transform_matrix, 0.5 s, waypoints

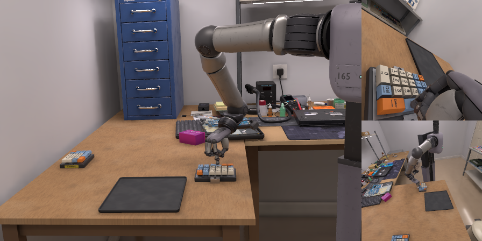R 100 -458 39, 22 10 -97, 98 -6 21, 0, tips 18 37 67, 15 37 103, 5 37 63, -9 34 55. Base. Camera 1040 461 464, -64 -74 -21, -75 66 -5
matrix: 0.039 0.975 0.217 0.100 0.993 -0.061 0.099 -0.458 0.110 0.212 -0.971 0.039; gripper: 0.000; thumb: 0.018 0.037 0.067; index: 0.015 0.037 0.103; middle: 0.005 0.037 0.063; ring: -0.009 0.034 0.055
base: 0.000 0.000 0.000

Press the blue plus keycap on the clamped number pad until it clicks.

matrix: 0.039 0.977 0.211 0.100 0.993 -0.062 0.100 -0.458 0.111 0.206 -0.972 0.032; index: 0.014 0.042 0.106; middle: 0.005 0.036 0.063; ring: -0.009 0.034 0.056
